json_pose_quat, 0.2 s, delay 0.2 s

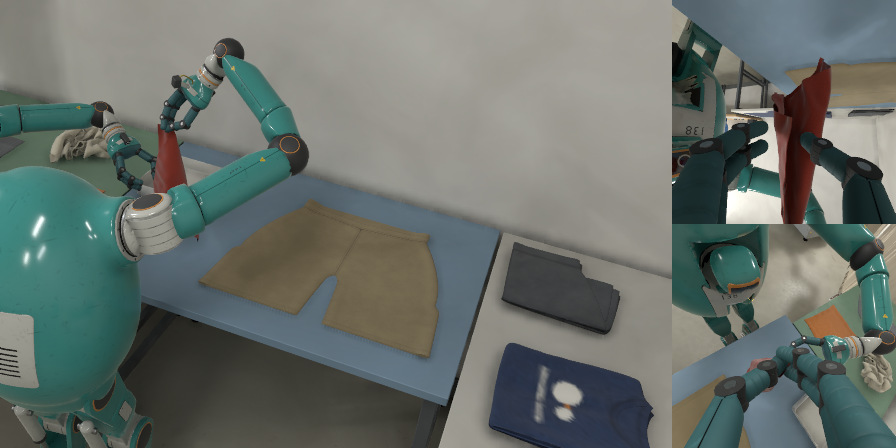R 388 -108 1205, -28 55 -78, 62 73 29, 0, tips 0 -5 146, 12 0 146, -12 5 149. L 416 -21 1008, -48 -77 -42, 85 -53 -1, 34, tips 0 26 146, 12 -25 147, -12 -25 147. Base. Camera -1027 -789 2093, 79 14 -60, 23 -97 9
{"right": {"position": [0.388, -0.108, 1.205], "rotation": [0.231, -0.285, -0.901, -0.233], "gripper": 0.000, "thumb": [0.000, -0.005, 0.146], "index": [0.012, 0.000, 0.146], "middle": [-0.012, 0.005, 0.149]}, "left": {"position": [0.416, -0.021, 1.008], "rotation": [0.260, 0.736, 0.410, -0.473], "gripper": 0.034, "thumb": [0.000, 0.026, 0.146], "index": [0.012, -0.025, 0.147], "middle": [-0.012, -0.025, 0.147]}, "base": [0.000, 0.000, 0.000]}

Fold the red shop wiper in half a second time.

{"right": {"thumb": [0.000, 0.011, 0.138], "index": [0.012, -0.009, 0.142], "middle": [-0.012, -0.010, 0.141]}, "left": {"position": [0.399, -0.045, 0.997], "thumb": [0.000, 0.026, 0.145], "middle": [-0.012, -0.025, 0.146]}, "base": [0.000, 0.000, -0.001]}
